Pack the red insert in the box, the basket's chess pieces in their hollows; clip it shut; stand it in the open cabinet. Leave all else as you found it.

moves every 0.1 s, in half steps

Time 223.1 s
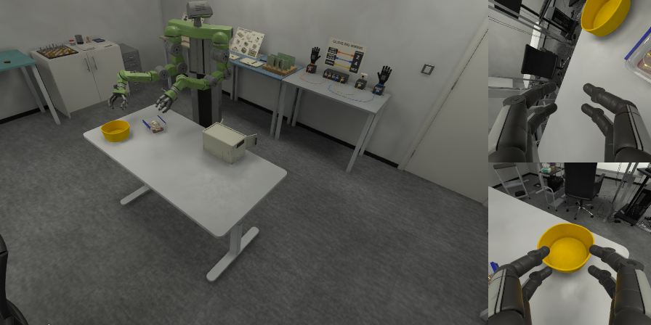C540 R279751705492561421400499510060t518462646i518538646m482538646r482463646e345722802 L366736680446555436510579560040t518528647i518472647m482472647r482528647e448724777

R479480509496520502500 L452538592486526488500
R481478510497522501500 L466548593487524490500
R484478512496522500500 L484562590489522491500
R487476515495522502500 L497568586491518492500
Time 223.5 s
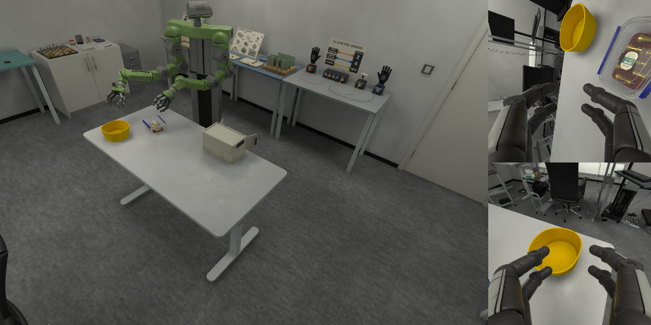C540 R274747706480559422403499524060t518462646i518538646m482538646r482463646e347722804 L358745698440554441526583550040t518528647i518472647m482472647r482528647e452729786

R489480519495520502500 L510576584491516492500
R494478519495520502500 L514580581490516494500
R494480522495522502500 L516580581490518494500
R497480521495520502500 L516578578490518494500
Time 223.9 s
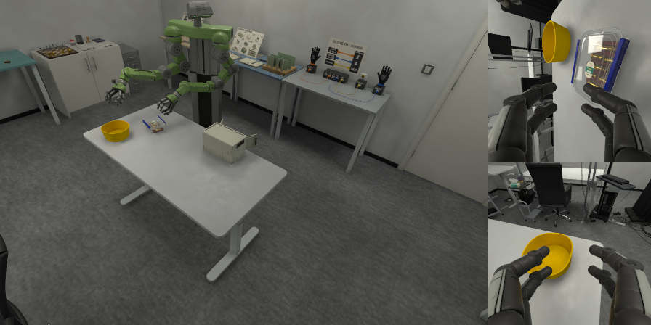C540 R272743710468556423408499538060t518462646i518538646m482538646r482463646e351722807 L360761715437553444536584540040t518528647i518472647m482472647r482528647e462734796

R498482520495518502500 L514566568491514495500
R498484515496514502500 L512552553493510496500
R500492509 L506528531497506498500
hold
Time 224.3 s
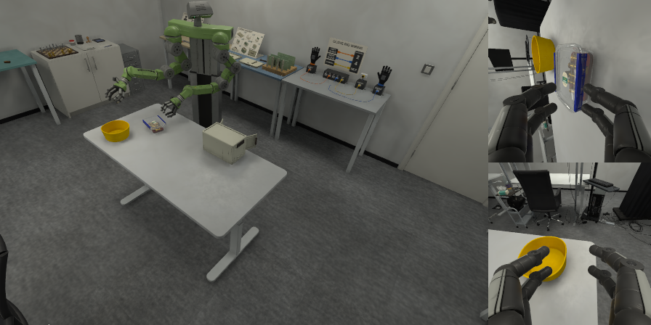C540 R271740713460553425412500547060t518462646i518538646m482538646r482463646e354722809 L362772726434553446541585533040t518528647i518472647m482472647r482528647e469737800

L501502503
hold
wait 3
R503498502
L504498500
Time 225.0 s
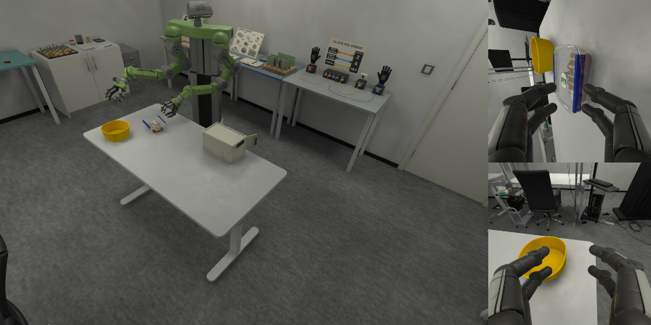C540 R271740713460553425412499547060t518462646i518538646m482538646r482463646e354722809 L362772726434553447541585533040t518528647i518472647m482472647r482528647e469737800

hold
hold
R503498502
hold
L500502500
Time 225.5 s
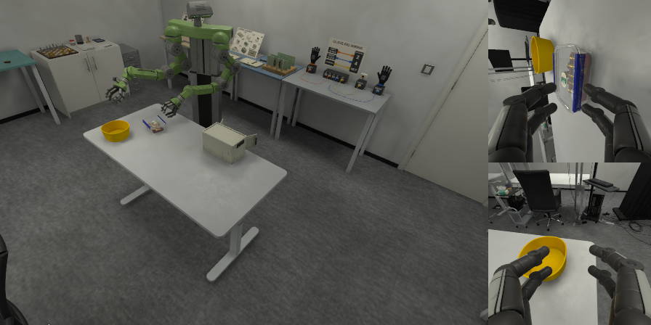C540 R271740713460553425412499547060t518462646i518538646m482538646r482463646e354722809 L362772726434553447541585533040t518528647i518472647m482472647r482528647e469737801

L497512498
L493524496
L488536493
L485544489
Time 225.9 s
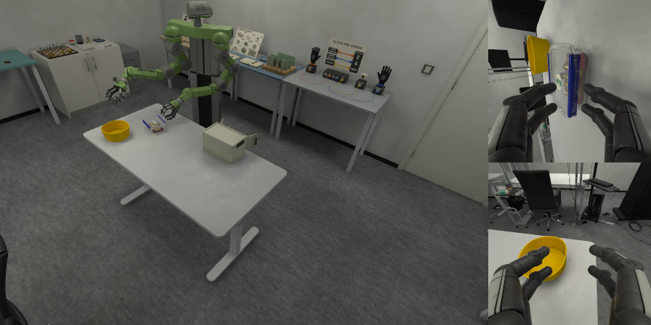C540 R271740713460553425412499547060t518462646i518538646m482538646r482463646e354722809 L360778725434553447541585533040t518528647i518472647m482472647r482528647e467738799

L482538487
L481528485
L479516484
L479508484
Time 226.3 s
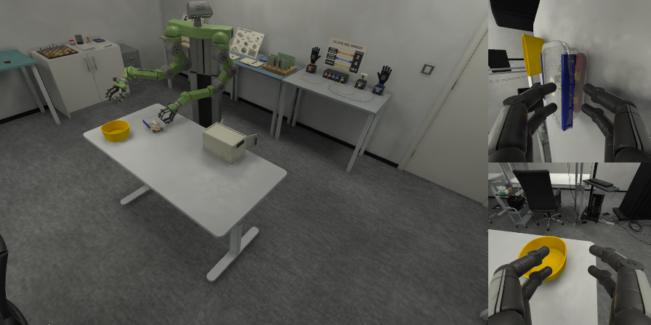C540 R271740713460553425412499547060t518462646i518538646m482538646r482463646e354722809 L356784721434553447541585533040t518528647i518472647m482472647r482528647e462740796

L483504486
L487502490
L494500494
L500500500
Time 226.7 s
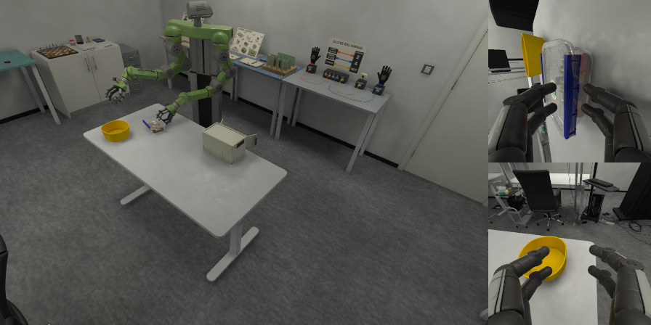C540 R271740713460553425412499547060t518462646i518538646m482538646r482463646e354722809 L353785719434553447541585533040t518528647i518472647m482472647r482528647e459741794

hold
Lt500497500i500503500m500503500r500497500
Lt500495500i500505500m500505500r500495500
Lt500495500r500495500
Lt500495500i500505500m500505500r500495500
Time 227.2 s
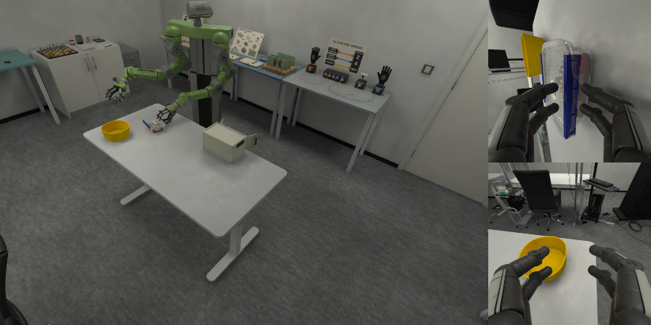C540 R271740714460553425412499547060t518462646i518538646m482538646r482463646e354722809 L353785719434553447541585533032t518524647i518475647m482476647r482524647e459741794

Lt500495500i500505500m500505500r500495500
Lt500495500i500505500m500505500r500495500
Lt500495500i500505500m500505500r500495500
Lt500495500i500505500m500505500r500495500
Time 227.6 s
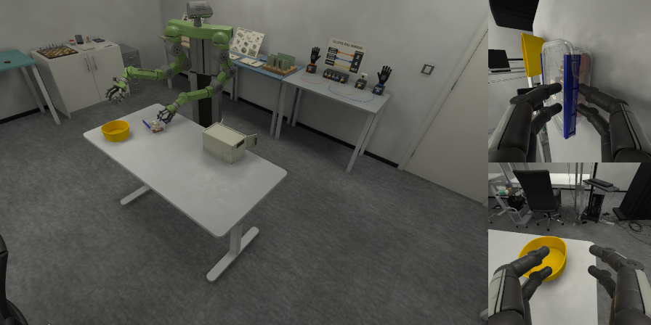C540 R271740714460553425412499547060t518462646i518538646m482538646r482463646e354722809 L353785719434553447541585533021t518518647i518481647m482481647r482519647e459741794

Lt500495500i500505500m500505500r500495500
Lt500499500i500505500m500505500r500495500
Lt500498499i500501499m500501499r500498499
Lt500487494i500517492m500517492r500482492
Lt500475487i500532482m500532482r500467481
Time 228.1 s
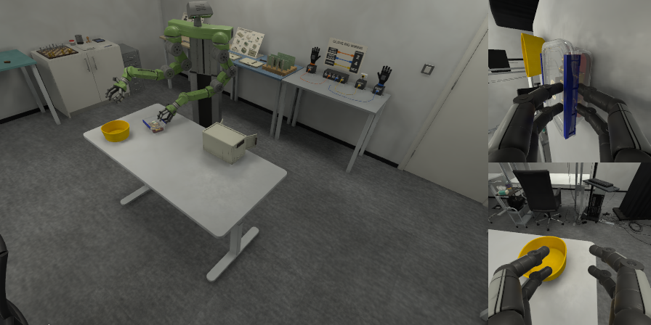C540 R271740714460553425412499547060t518462646i518538646m482538646r482463646e354722809 L353785719434553447541585533017t518516647i518484647m482483647r482516647e459741794

Lt500469482i500542473m500542473r500458472
hold
L501498503500500500500
Lt500472483m500542472r500460474
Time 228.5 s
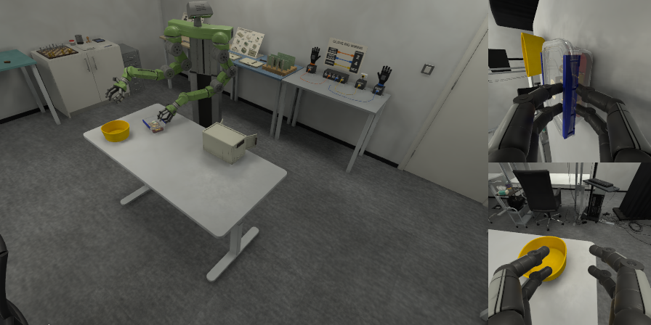C540 R271740713460553425412499547060t518462646i518538646m482538646r482463646e354722809 L353785719434553446541585533013t518513646i518484646m482484646r482514645e459741794

Li500542473
R502498501
L502496501
L502484501499500502500
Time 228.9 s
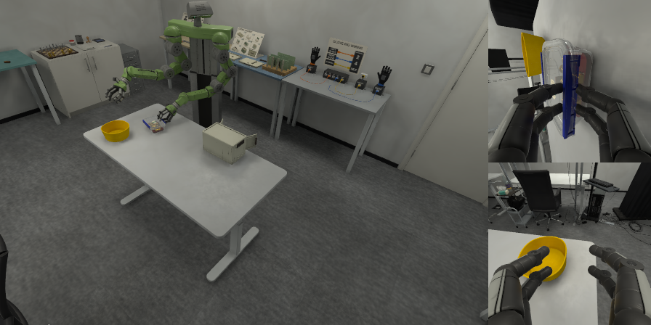C540 R271740713460553425412499547060t518462646i518538646m482538646r482463646e354722809 L353784719434553446541585533013t518513646i518484646m482484646r482514645e459741794

L502468501498500503500
L497448501497500505500
L493432496496500507500
L481414485
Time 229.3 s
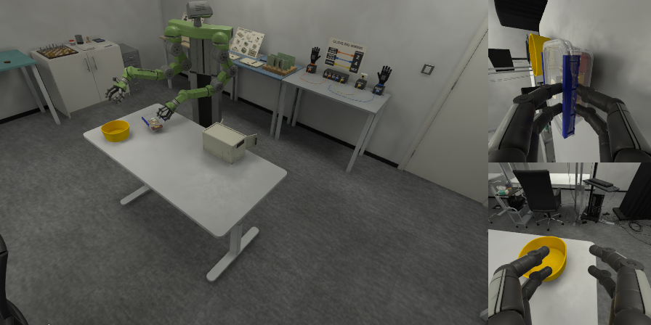C540 R271740713460553425412499547060t518462646i518538646m482538646r482463646e354722809 L352776719433551446539586532012t518512646i518484646m482484646r482514645e459739794

L468398471
L459390463
L460396461498500503500
L468396454
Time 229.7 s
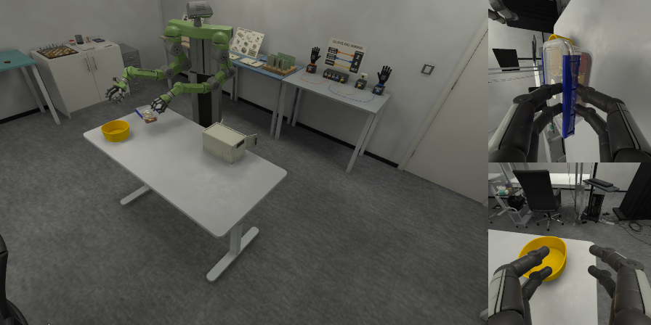C540 R271741713460553425412499547060t518462646i518538646m482538646r482463646e354722809 L345756712433550445538587532012t518512646i518484646m482484646r482514645e451734789

L483400444
L512414431499498502500
L540434422499496502500t500473484i500542472m500542471r500461475
L565462417497494501500
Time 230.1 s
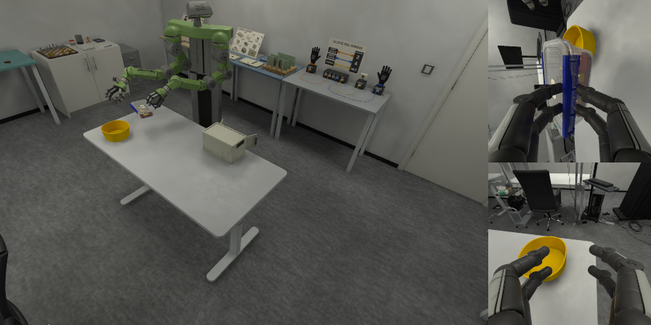C540 R271740713460553425412499547060t518462646i518538646m482538646r482463646e354722809 L345740698433550445538587532012t518512646i518484646m482484646r482514645e445728781

L580476419
L587492423499496502500
L589494424498494503500
L589498424
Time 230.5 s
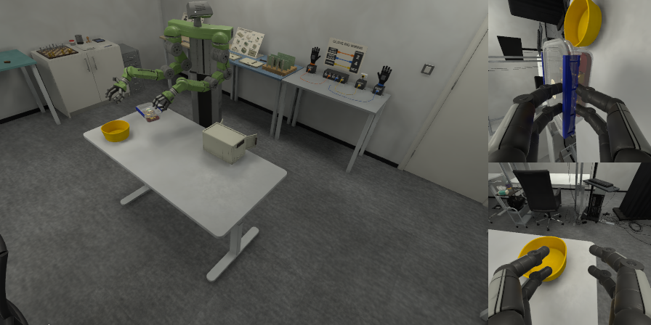C540 R271740713460553425412499547060t518462646i518538646m482538646r482463646e354722809 L362737681435549443537587533012t518512646i518484646m482484646r482514645e449727776

L589496424497494501500
L590496427
L594496432499494502500
L600498442499494502500
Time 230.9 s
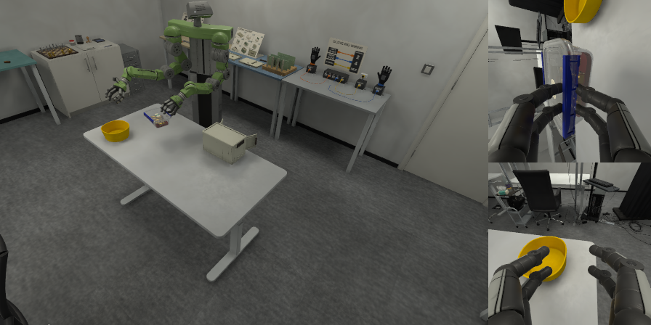C540 R271740713460553425412499547060t518462646i518538646m482538646r482463646e354722809 L380737666436549441536587534012t518512646i518484646m482484646r482514645e452727771

L606496452497494501500
L612496465497496501500
L616494478497496501500
L618496491499496502500
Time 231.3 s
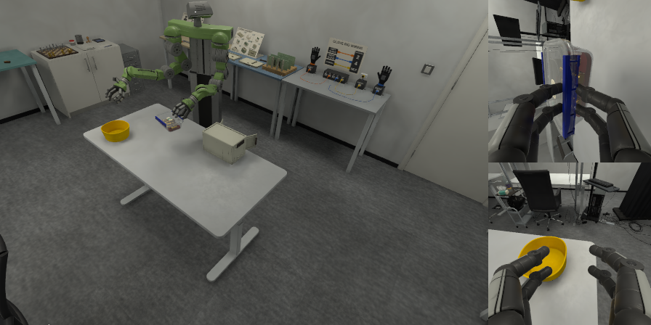C540 R271740713460553425412499547060t518462646i518538646m482538646r482463646e354722809 L403737658438549439535587534012t518512646i518484646m482484646r482514645e459727769

L617496500499496502500
L616498506499496502500
L617496509
L619496510500496500500
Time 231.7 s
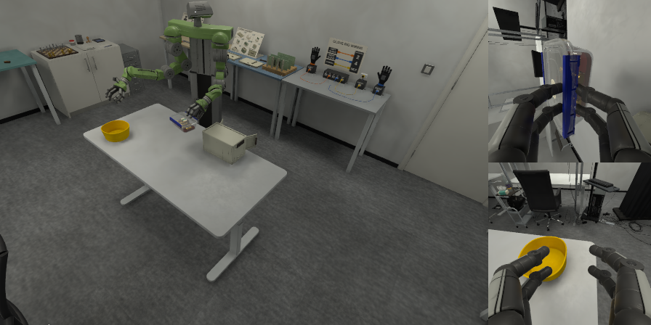C540 R271740713460553425412499547060t518462646i518538646m482538646r482463646e354722809 L427737658439549437533587535012t518512646i518484646m482484646r482514645e465728772

L617496509
L616498511500496500500t500473485m500543470r500461476
L616498511497496501500
L619498510
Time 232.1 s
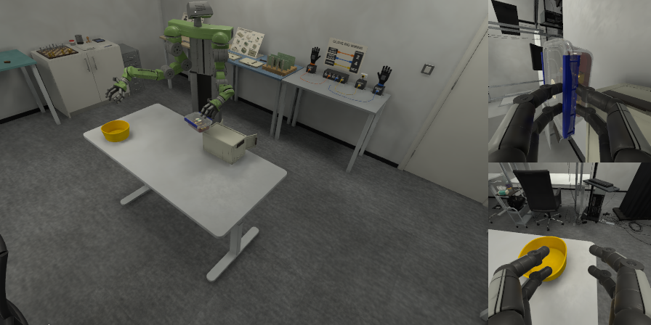C540 R271740713460553425412499547060t518462646i518538646m482538646r482463646e354722809 L451737660441549436533587536012t518512646i518484646m482484646r482514645e471728773

L616498511499496502500
Re498502499 L616498515e535484490
L614496521500496500500
L613496532500496500500
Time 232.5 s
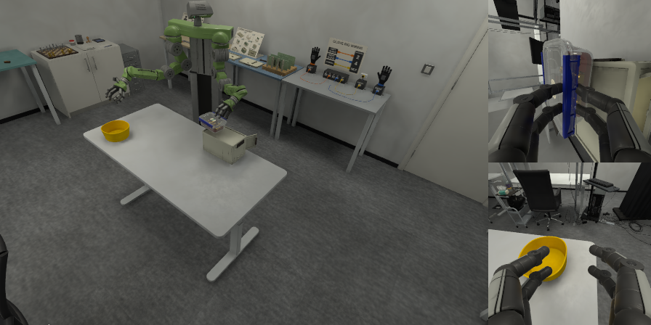C540 R271740713460553425412499547060t518462646i518538646m482538646r482463646e354722809 L471737662442549435532587536012t518512646i518484646m482485646r482514645e478725771

L609498543500494500500
L602498556499494502500
L597496564499494502500
L590498572500494500500
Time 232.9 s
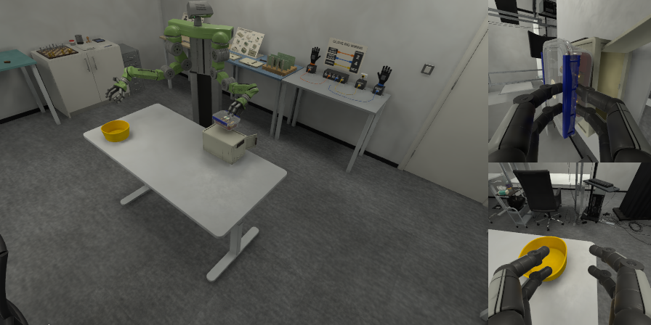C540 R271740713460553425412499547060t518462646i518538646m482538646r482463646e354722809 L496737673444549433531587538012t518512646i518484646m482485646r482514645e484724774

L585502578500492500500
L579520579499492502500
L571542573499494502500
L553572556
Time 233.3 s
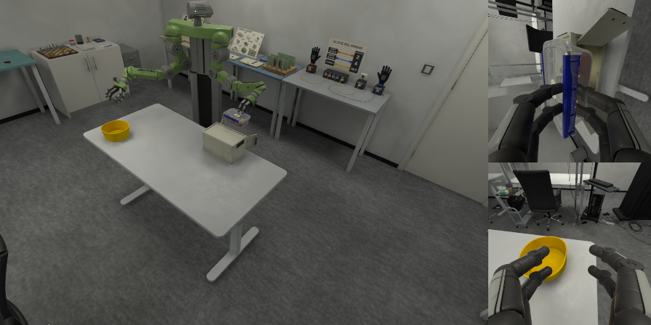C540 R271740713460553425412499547060t518462646i518538646m482538646r482463646e354722809 L513741688448549430529587539012t518512646i518484646m482485646r482514645e487725780

L534594538500498500500
L516610521
L505610512t500474485i500542471m500543469r500462477
L502596508
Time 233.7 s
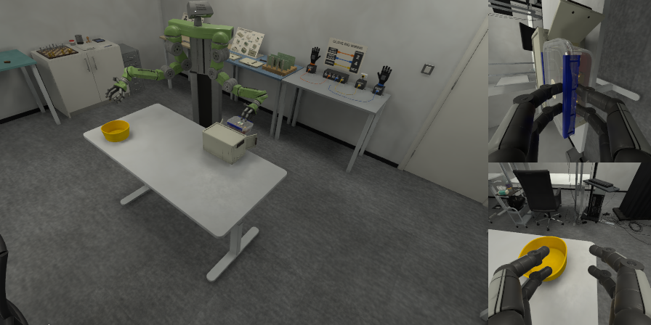C540 R271740713460553425412499547060t518462646i518538646m482538646r482463646e354722809 L518762693449549430529587540012t518513646i518485646m482485646r482514645e488732782

L501574507
L500542504
hold
L499496502
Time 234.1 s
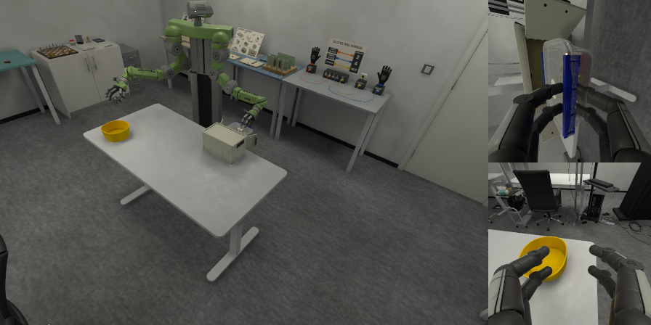C540 R271740713460553425412499547060t518462646i518538646m482538646r482463646e354722809 L518773693449549430529587540012t518513646i518485646m482485646r482514645e488735782

hold
hold
hold
hold
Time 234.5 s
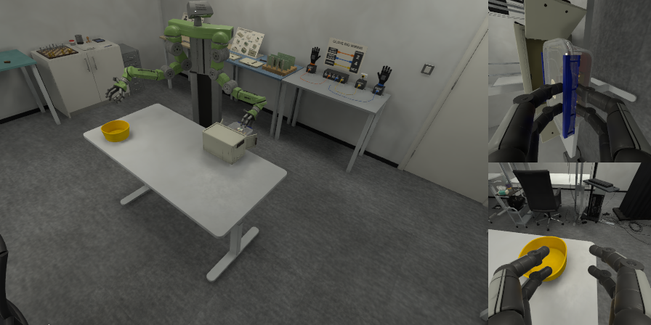C540 R271740713460553425412499547060t518462646i518538646m482538646r482463646e354722809 L518773693449549430529587540012t518513646i518485646m482485646r482514645e488735782

hold
L498496503
hold
hold
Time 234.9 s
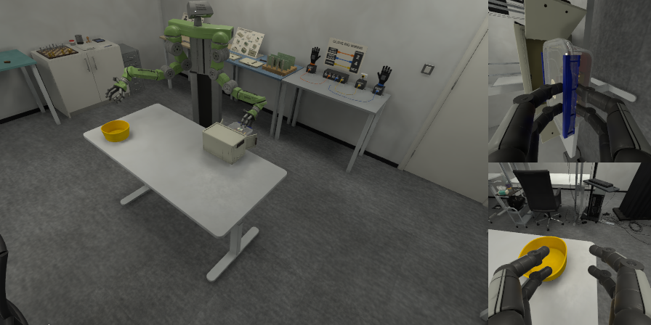C540 R271740713460553425412499547060t518462646i518538646m482538646r482463646e354722809 L518773693449549430529587540012t518513646i518485646m482485646r482514645e487735783

hold
L491498492
L481502480
L474504469496500502500
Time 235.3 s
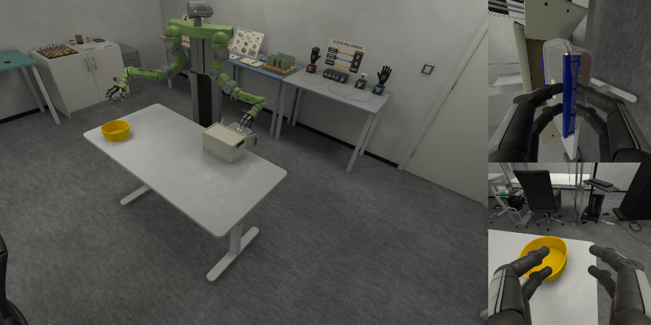C540 R271740713460553425412499547060t518462646i518538646m482538646r482463646e354722809 L517773692449549430529587540012t518513646i518485646m482485646r482514645e487735782

L469504462
L465502457
L462500453
L461496450
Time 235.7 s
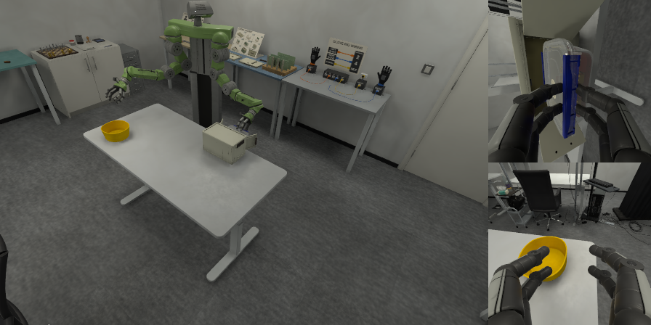C540 R271740713460553425412499547060t518462646i518538646m482538646r482463646e354722809 L509775682449548429528588539012t518513646i518485646m482485646r482514645e486736779

L460496452
L460496452
L462496453
L466496458
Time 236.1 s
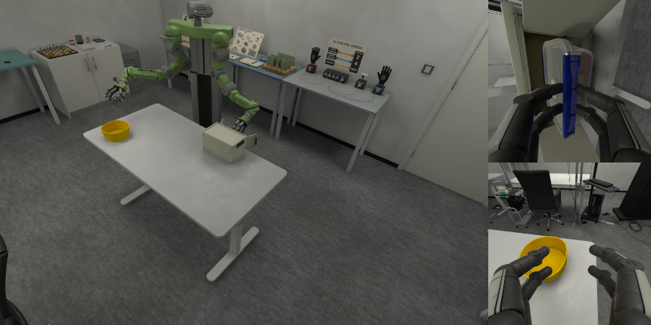C540 R271740713460553425412499547060t518462646i518538646m482538646r482463646e354722809 L501775672448548429528587539012t518513646i518485646m482485646r482514645e485737775

L472496464500500500500t500474486m500543468r500462478
L477498471501500498500
L481498477504500498500
L487498486507500495500
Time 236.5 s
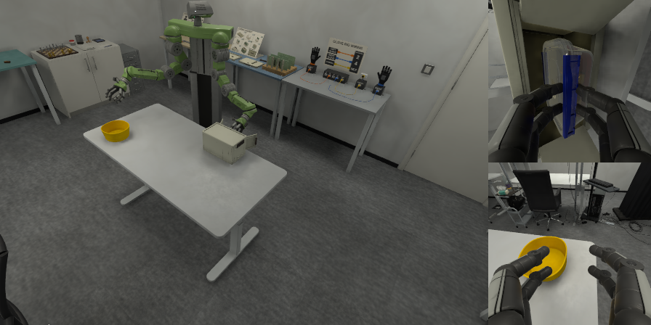C540 R271740713460553425412499547060t518462646i518538646m482538646r482463646e354722809 L496776665449551431530586541012t518513646i518485646m482485646r482514645e484736771

L493496492509500492500
L497498498509500492500
L497500501509498492500t500480490i500534480m500535478r500470485
Lt500493497i500513495m500513494r500489496
